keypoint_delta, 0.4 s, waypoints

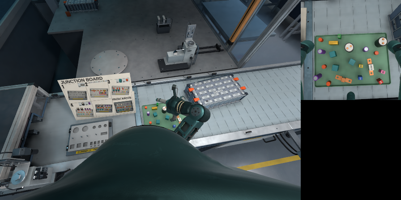R 115 644 330, -6 89 46, 91 24 -34, 145, tips 0 -81 153, 70 40 153, -70 40 153. Base. Camera 844, 0 87 50, 100 0 0

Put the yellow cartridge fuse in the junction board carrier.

R503509509540524479473500474t500513500i484491500m516491500 B500500500
